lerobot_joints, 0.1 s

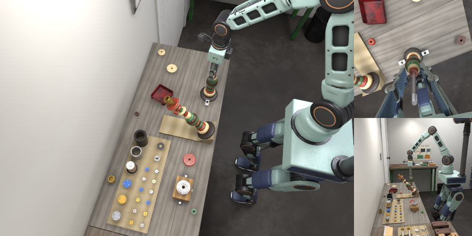R joints 41 27 18 113 -12 42 -8, 425 -197 185, 0 0 -100, -14 -99 0, 36. Torso joints 403. Base. Camera 443 466 1077, 9 -42 -91, -97 -23 1
{"j1.pos": 41.4, "j2.pos": 26.8, "j3.pos": 17.9, "j4.pos": 113.3, "j5.pos": -12.0, "j6.pos": 41.8, "j7.pos": -8.3, "grip.pos": 26, "t1.pos": 402.7, "forward.pos": 0.0, "left.pos": 0.0, "turn_left.pos": 0.0}

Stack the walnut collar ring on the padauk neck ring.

{"j1.pos": 38.6, "j2.pos": 30.3, "j3.pos": 17.5, "j4.pos": 107.7, "j5.pos": -12.6, "j6.pos": 44.1, "j7.pos": -6.2, "grip.pos": 26, "t1.pos": 402.6, "forward.pos": 0.0, "left.pos": -0.1, "turn_left.pos": 0.0}
